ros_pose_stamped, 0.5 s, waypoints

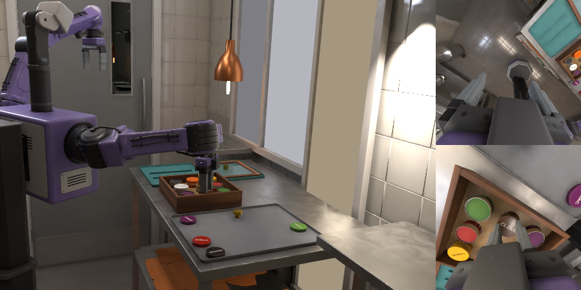R 493 -312 68, 1 0 -100, -99 -17 -1, 32. L 495 311 473, 0 0 -100, 0 -100 0, 94. Base. Camera -670 -1158 561, 80 55 -22, 57 -82 4
right_pose: {position: {x: 0.4929, y: -0.3123, z: 0.0677}, orientation: {x: -0.763, y: 0.646, z: -0.004, w: 0.001}}
right_gripper: {position: 0.0319}
left_pose: {position: {x: 0.4945, y: 0.3107, z: 0.4734}, orientation: {x: 1.000, y: 0.000, z: 0.002, w: 0.000}}
left_gripper: {position: 0.0940}
base: {forward: 0.0000, left: 0.0000, turn_left: 0.000}

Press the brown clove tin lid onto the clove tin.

right_pose: {position: {x: 0.4757, y: -0.3267, z: 0.0826}, orientation: {x: -0.756, y: 0.654, z: 0.000, w: -0.003}}
left_pose: {position: {x: 0.4987, y: 0.3092, z: 0.4721}, orientation: {x: 1.000, y: 0.000, z: 0.000, w: 0.000}}
base: {forward: 0.0001, left: 0.0000, turn_left: 0.001}
